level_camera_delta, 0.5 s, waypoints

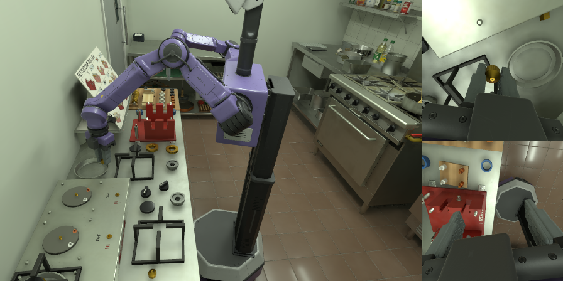R -142 523 1409, 0 100 0, 91 0 42, 94. L -357 650 798, 0 100 0, -91 0 42, 23. Base. Camera 771, 5 55 83, 100 -9 0

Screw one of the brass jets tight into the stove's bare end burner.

R500500500 L472500424500431501478 B500500500
